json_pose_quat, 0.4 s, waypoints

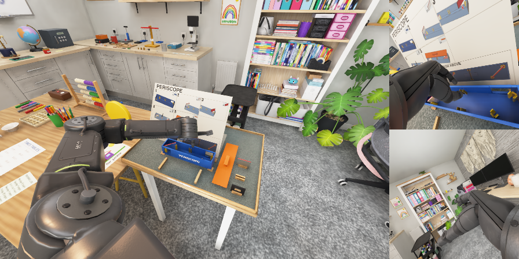R 433 -371 366, 62 77 -15, 77 -56 31, 81, tips 13 -10 103, 18 89 104, 3 90 105, -11 90 102, -24 88 86. L 500 385 104, 12 -4 -99, -63 -77 -4, 9, tips 12 -23 105, 13 -54 105, 5 -36 63, -8 -34 55, -18 -33 50. Base. Head 40 39. Camera 119 55 596, 60 49 -63, 64 -77 0
{"right": {"position": [0.433, -0.371, 0.366], "rotation": [0.183, -0.626, -0.430, -0.624], "gripper": 0.081, "thumb": [0.013, -0.010, 0.103], "index": [0.018, 0.089, 0.104], "middle": [0.003, 0.090, 0.105], "ring": [-0.011, 0.090, 0.102], "little": [-0.024, 0.088, 0.086]}, "left": {"position": [0.500, 0.385, 0.104], "rotation": [0.001, -0.939, 0.337, -0.062], "gripper": 0.009, "thumb": [0.012, -0.023, 0.105], "index": [0.013, -0.054, 0.105], "middle": [0.005, -0.036, 0.063], "ring": [-0.008, -0.034, 0.055], "little": [-0.018, -0.033, 0.050]}, "base": [0.000, 0.000, 0.000], "head": [0.691, 0.684]}

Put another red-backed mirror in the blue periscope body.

{"right": {"rotation": [0.184, -0.625, -0.430, -0.625]}, "left": {"position": [0.563, 0.239, 0.099], "rotation": [0.063, -0.860, 0.501, 0.071], "gripper": 0.010, "index": [0.013, -0.055, 0.105]}, "head": [0.689, 0.684]}
